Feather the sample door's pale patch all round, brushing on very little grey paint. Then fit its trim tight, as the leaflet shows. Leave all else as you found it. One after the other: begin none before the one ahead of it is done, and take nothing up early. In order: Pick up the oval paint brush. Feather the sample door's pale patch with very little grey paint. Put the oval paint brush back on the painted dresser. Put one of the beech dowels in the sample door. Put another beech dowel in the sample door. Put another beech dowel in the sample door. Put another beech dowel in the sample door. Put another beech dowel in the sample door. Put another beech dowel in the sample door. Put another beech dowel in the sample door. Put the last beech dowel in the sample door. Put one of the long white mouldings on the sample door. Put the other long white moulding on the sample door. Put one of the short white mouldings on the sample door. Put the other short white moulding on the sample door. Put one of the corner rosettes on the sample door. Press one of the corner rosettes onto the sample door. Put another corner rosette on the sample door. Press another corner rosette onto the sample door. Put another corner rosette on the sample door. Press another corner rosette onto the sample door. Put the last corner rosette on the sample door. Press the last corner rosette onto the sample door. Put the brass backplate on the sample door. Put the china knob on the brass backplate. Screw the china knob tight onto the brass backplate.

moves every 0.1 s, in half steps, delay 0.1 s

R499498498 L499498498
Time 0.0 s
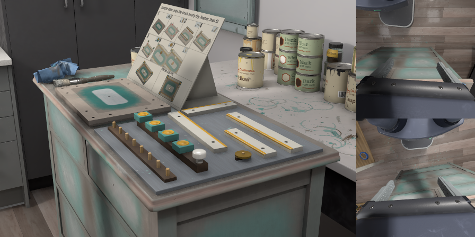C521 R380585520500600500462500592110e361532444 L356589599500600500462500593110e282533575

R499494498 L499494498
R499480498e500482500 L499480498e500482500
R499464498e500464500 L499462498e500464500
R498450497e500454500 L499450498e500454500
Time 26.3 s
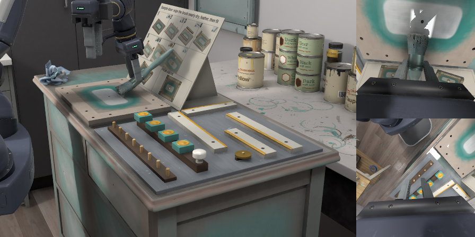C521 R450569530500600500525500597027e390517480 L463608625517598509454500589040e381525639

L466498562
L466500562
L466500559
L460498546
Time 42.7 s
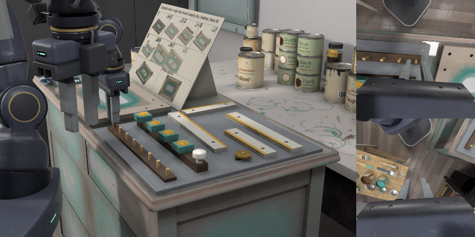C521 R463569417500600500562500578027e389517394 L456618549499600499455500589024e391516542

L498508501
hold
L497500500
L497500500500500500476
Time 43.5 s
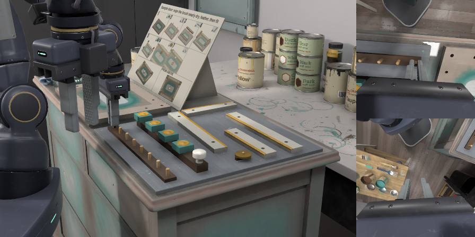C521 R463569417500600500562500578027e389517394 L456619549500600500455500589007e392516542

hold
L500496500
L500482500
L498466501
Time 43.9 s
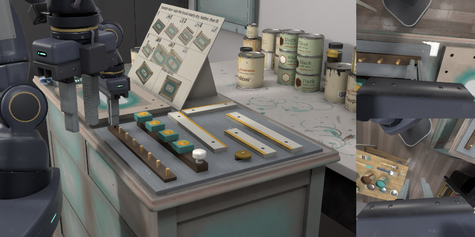C521 R463569417500600500562500578027e389517394 L456618549499600500455500589006e391516542

L498446514
L499436536
L500454569
L501480598
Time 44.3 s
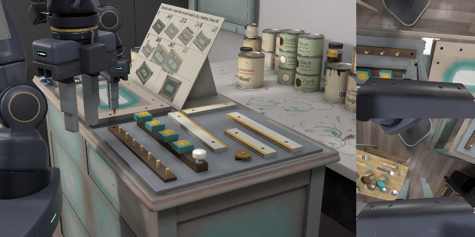C521 R463569416500600500562500578027e389517394 L456607557500600499455501589006e387516539

L500496613
L498500617
L499500614
L500500616
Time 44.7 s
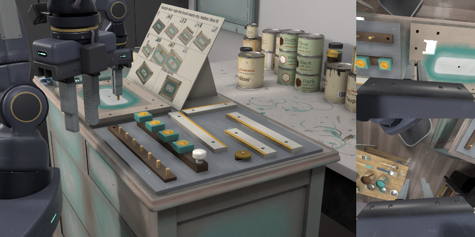C521 R463569417500600500562500578027e389517394 L456606580500600499455501589006e396515543

L499500619
L499500614
L500500616
L501500618
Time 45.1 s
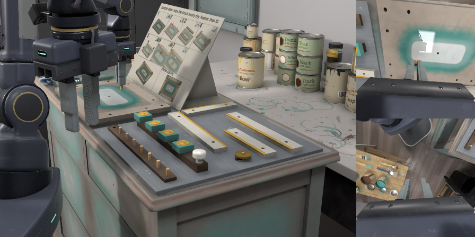C521 R463569417500600500562500578027e389517394 L456606605499600499455501589006e409517551

L502500615
L500498613
L500498613
L500500609e546550568
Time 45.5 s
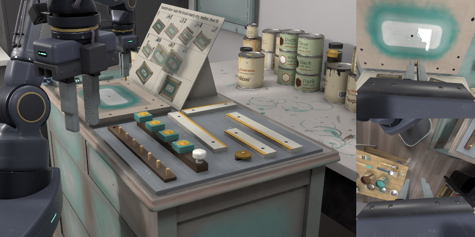C521 R463569417500600500562500578027e389517394 L456606630500600499455501589006e423525563

L500506599e535554566
L499510580e527550554
L498518548e519536536
L498522521e509518516
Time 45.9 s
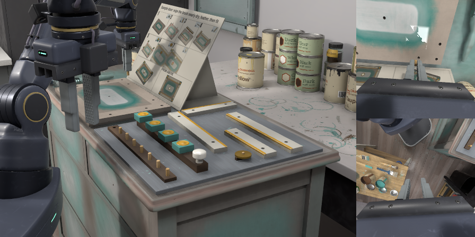C521 R463569417500600500562500578027e389517394 L456609647500600499455501589006e429535575

L498514504e502506503
L497504500502500499500
hold
hold
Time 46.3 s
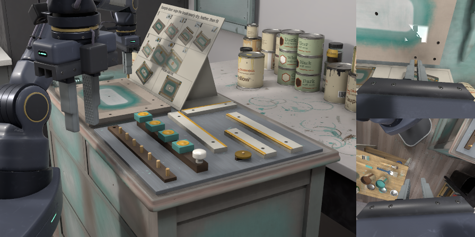C521 R463569417500600500562500578027e389517394 L456611648500600500455500589006e430536576

hold
hold
L499496496
L498496494
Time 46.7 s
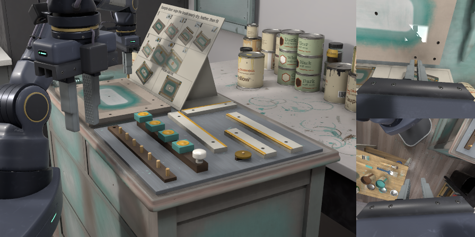C521 R463569417500600500562500578027e389517394 L457611648500600500455500589006e430536576

hold
hold
hold
L496512498
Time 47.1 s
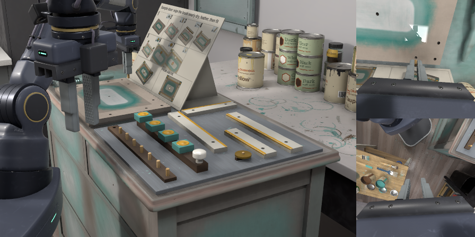C521 R463569417500600500562500578027e389517394 L457611647500600500455500589006e429536576

L496524498
L496526498
L497516500
L497512500
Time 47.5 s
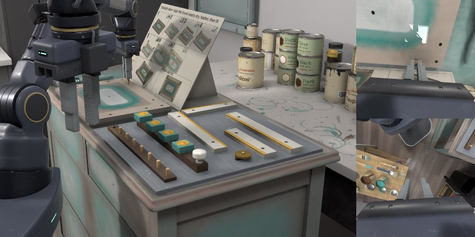C521 R463569417500600500562500578027e389517394 L456615647500600500455500589006e430537576

L499514498
L499514498
L499514498
hold
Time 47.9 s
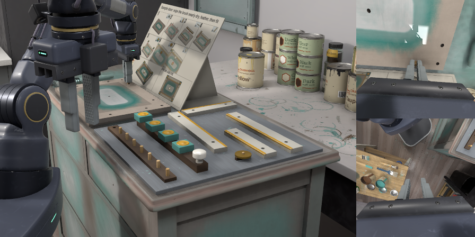C521 R463569417500600500562500578027e389517394 L456619648500600500455500589006e430537577

L498502497
hold
hold
L498502497500500500515
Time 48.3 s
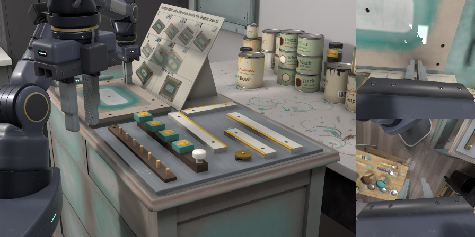C521 R463569417500600500562500578027e389517394 L456619647500600500455500589006e430537577

L498502497500500500514
hold
hold
hold
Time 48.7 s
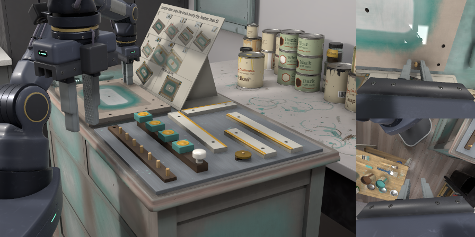C521 R463569417500600500562500578027e389517394 L456619647500600500455500589020e430537577

hold
L497486500
L498466497
L498450480
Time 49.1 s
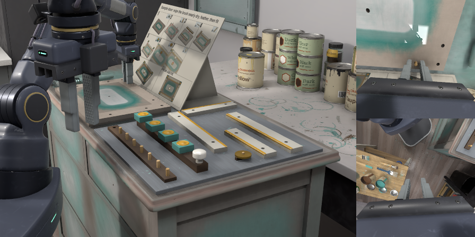C521 R463569417500600500562500578027e389517394 L456616647500600500455500589020e430537576

L499446451
L499458424
L501480406
L503494394500500500504
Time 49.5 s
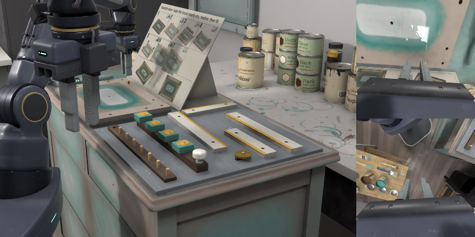C521 R463569417500600500562501578027e389517394 L457609633500600501455500589020e424526565

L502498393
L500498391
L502498393
L503498394
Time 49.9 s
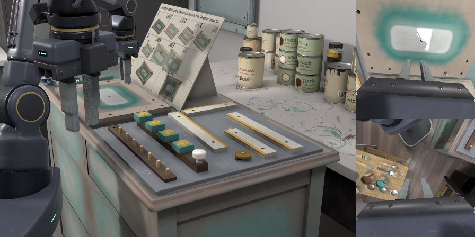C521 R463569417500600500562501578027e389517394 L458609610500600501455499589024e413519554

L503498394
L502498390
L502498393
L502498393
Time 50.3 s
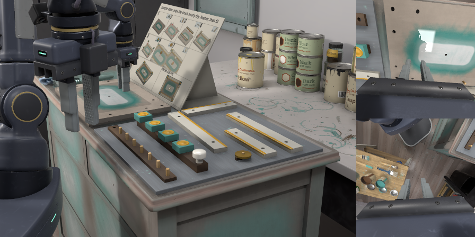C521 R463569417500600500562500578027e389517394 L459608588500600501455499589024e401516547

L503498392
L502498393
L503500394
L503500394497500500500
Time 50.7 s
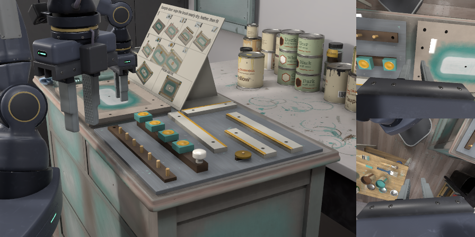C521 R463569417500600500562500578027e389517394 L460608565500600501455499589024e392516543

L503500392
L502500400
L502502410
L501508430
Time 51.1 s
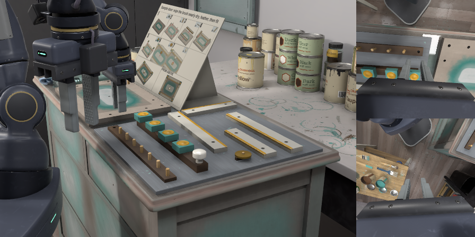C521 R463569417500600500562500578027e389517394 L460609545500600501455499589024e390516544

L501516457
L500516480
hold
hold
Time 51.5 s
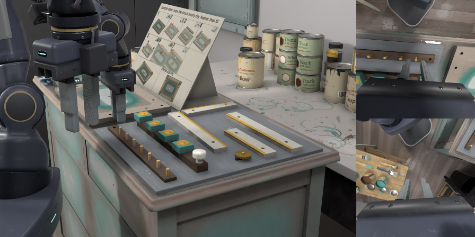C521 R463569417500600500562500578027e389517394 L461612538500600500455500589024e392516545

hold
hold
L498500501
L500502503
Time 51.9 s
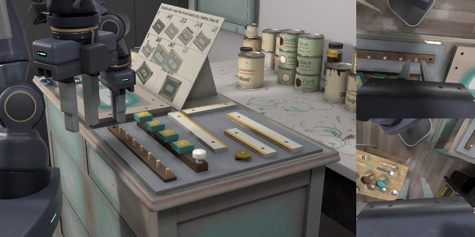C521 R463569417500600500562500578027e389517394 L461612539500600500455500589024e392516545

hold
hold
L498498501
hold
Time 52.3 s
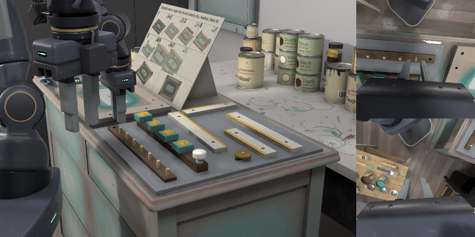C521 R463569417500600500562500578027e389517394 L461612539500600500455500589024e392516545

L500502500
L500518500
L498534501
L498534501
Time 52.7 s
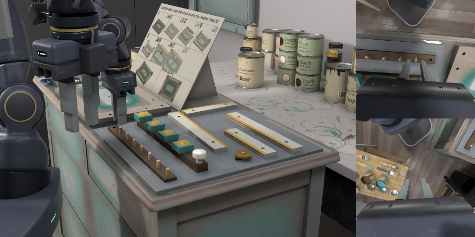C521 R463569417500600500562500578027e389517394 L461616539500600500455500589024e394516546

L498522501
L497510500
hold
hold
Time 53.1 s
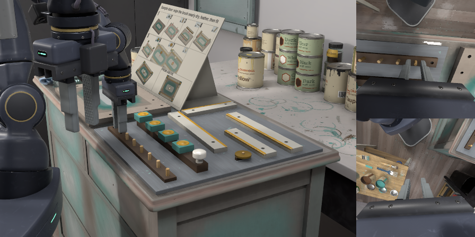C521 R463569417500600500562500578027e389517394 L461619539500600500455500589024e396516547

L500498500500500500476
hold
L498500501
L497500500
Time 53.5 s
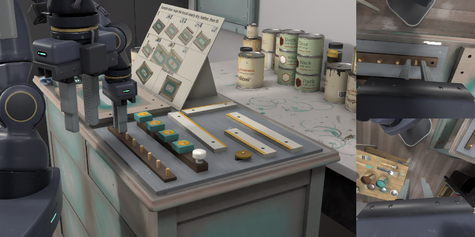C521 R463569417500600500562500578027e389517394 L461619539500600500455500589023e397516547

hold
hold
L498496501
L498482501
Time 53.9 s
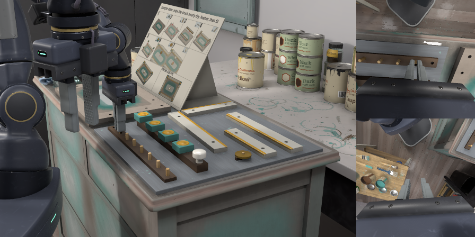C521 R463569417500600500562500578027e389517394 L461619539500600500455500589006e396516547

L497466502
L491446511
L481438528
L463454559e443504465
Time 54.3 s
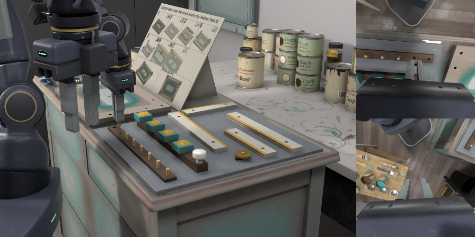C521 R463569417500600500562500578027e389517394 L459609542500600500455500589006e388517544

L448478585
L441494597
L438498602
L439500601
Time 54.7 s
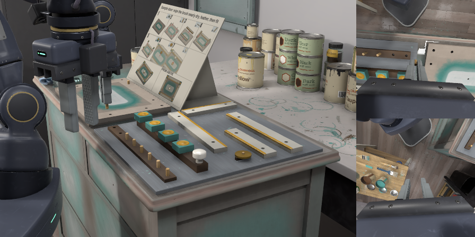C521 R463569417500600500562500578027e389517394 L448606561501600499455501589006e379518537

L439500601
L438500602
L439500601
L439500601
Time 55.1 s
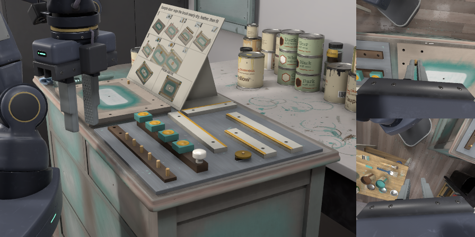C521 R463569417500600500562500578027e389517394 L435606582501600499455501589006e380517535

L439502601
L438502602
L441500599
L443500598
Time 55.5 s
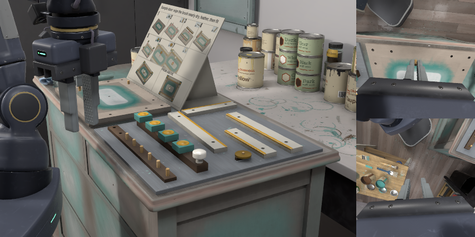C521 R463569417500600500562500578027e389517394 L422606603501600499455501589006e388516540

L443500598
L447504587
L459510569
L473520544
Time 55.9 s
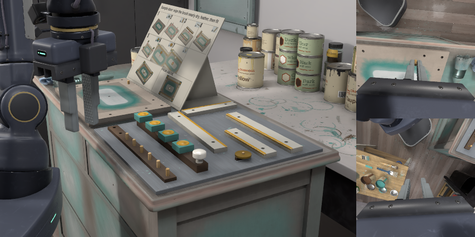C521 R463569417500600500562500578027e389517394 L411607621501600499455501589006e406517550

L485524521
L495516506
hold
L500500497
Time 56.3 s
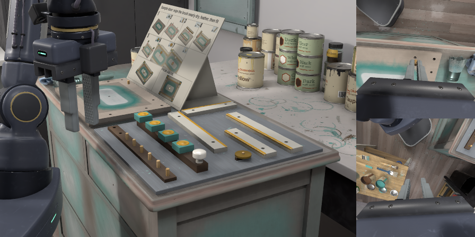C521 R463569417500600500562500578027e389517394 L410611624500600500455500589006e413519553

hold
L500502497
L500512497
L499524496
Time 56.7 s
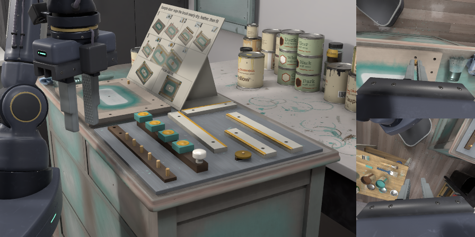C521 R463569417500600500562500578027e389517394 L410612624500600500455500589006e413519553

L499524498
L499516498
L499514498
L499514498
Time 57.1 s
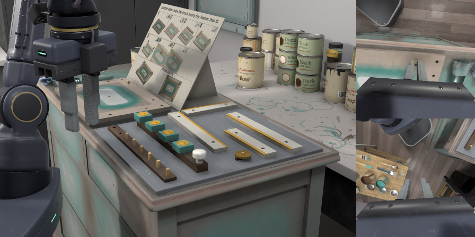C521 R463569417500600500562500578027e389517394 L410616623500600500455500589006e416520555

L499518498
L499514498
L499508498
hold
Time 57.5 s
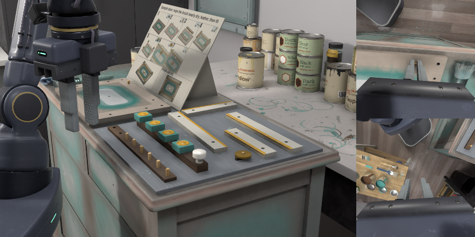C521 R463569417500600500562500578027e389517394 L410619623500600500455500589006e418521556

hold
hold
L499504498500500500515
L499504498500500500514
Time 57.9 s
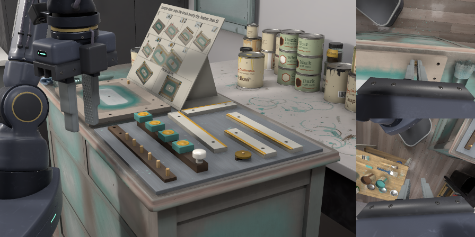C521 R463569417500600500562500578027e389517394 L410619623500600500455500589006e418521556

hold
L499502498
hold
hold
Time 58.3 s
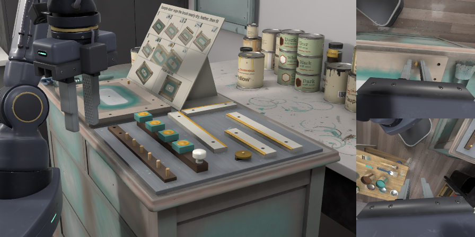C521 R463569417500600500562500578027e389517394 L410619623500600500455500589020e418521557

L499486498
L499466498
L507452483
L523450456
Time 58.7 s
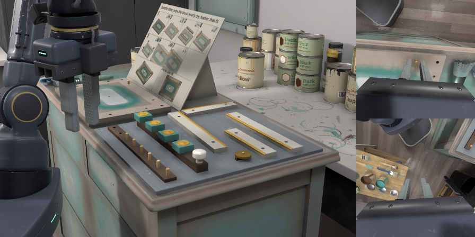C521 R463569417500600500562500578027e389517394 L411614622500600500455500589020e412518553

L538462433
L546480417
L550494409498500501504
L552498405
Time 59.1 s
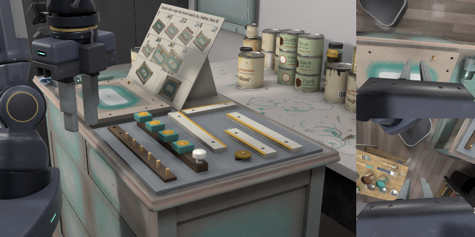C521 R463569417500600500562500578027e389517394 L420609606500600500455500589020e389516542

L552500408
L554500404
L554500404
L555500406
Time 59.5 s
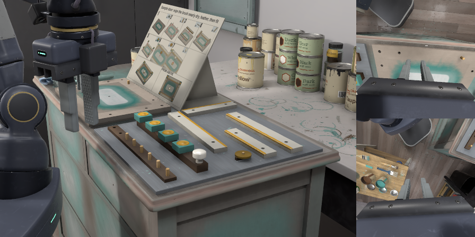C521 R463569417500600500562500578027e389517394 L432608586499600500455499589024e380517537

L554500407499500498500
L554500407
L554500407
L554500407
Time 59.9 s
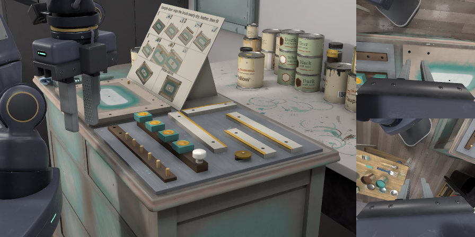C521 R463569417500600500562500578027e389517394 L443608567500600501455499589024e378518537

L555500406
L556500403
L554502404
L555502406
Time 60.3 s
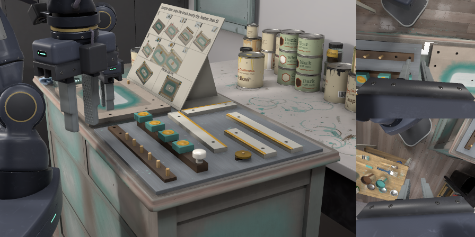C521 R463569417500600500562500578027e389517394 L455609548500600501455499589024e384517542

L553502410
L544502421
L534508438
L520516463
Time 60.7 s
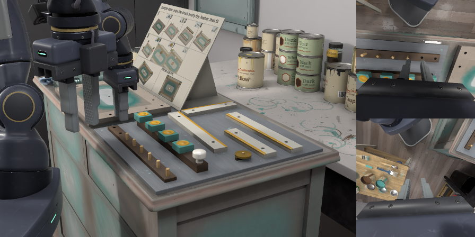C521 R463569417500600500562500578027e389517394 L464609531500600501455499589024e396517548

L510518483
hold
hold
hold
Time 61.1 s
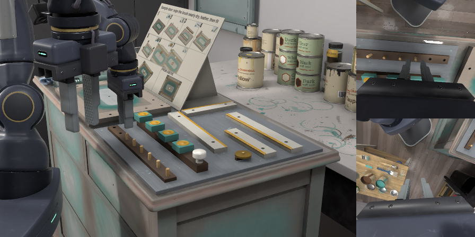C521 R463569417500600500562500578027e389517394 L466612529500600500455500589024e400517549

L498518501
L498536501
L500536500
L500522500
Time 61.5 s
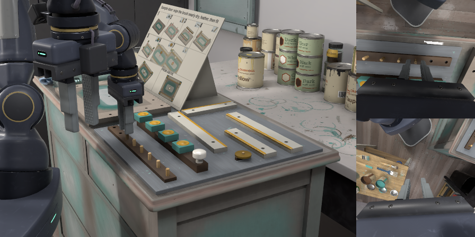C521 R463569417500600500562500578027e389517394 L466617529500600500455500589024e403517550

L497510500
hold
hold
L498498501499500498476
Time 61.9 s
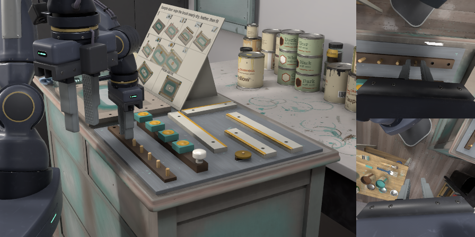C521 R463569417500600500562500578027e389517394 L466619529500600500455500589024e404517550

hold
hold
hold
hold
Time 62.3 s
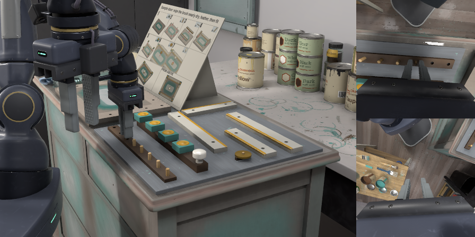C521 R463569417500600500562500578027e389517394 L466619529500600499455501589007e404517550

hold
L499498498
L499484498
L497466502
L495446514
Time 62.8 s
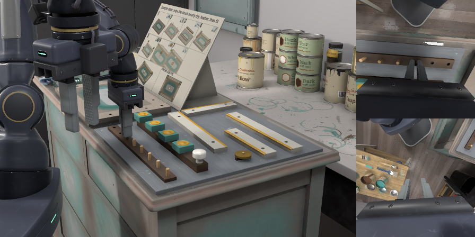C521 R463569417500600500562500578027e389517394 L466617529500600500455501589006e401517549

L492438530
L486452562
L478478590
L476494604
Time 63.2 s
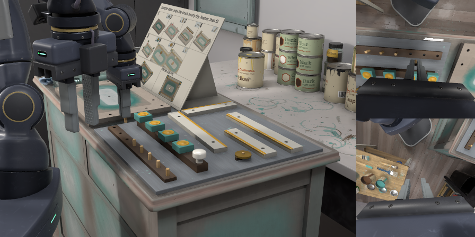C521 R463569416500600500562500578027e389517394 L464606538501600499455501589006e391517546

L475498609
L477500608
L475500609
L476500606
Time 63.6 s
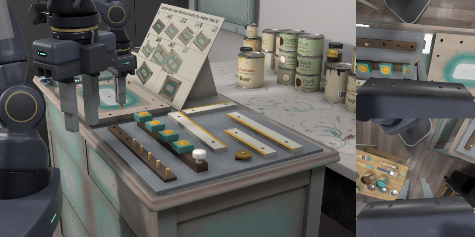C521 R463569417500600500562500578027e389517394 L459606561501600499455502589006e390516543

L475500609503500500500
L475498609
L477500608
L476500611
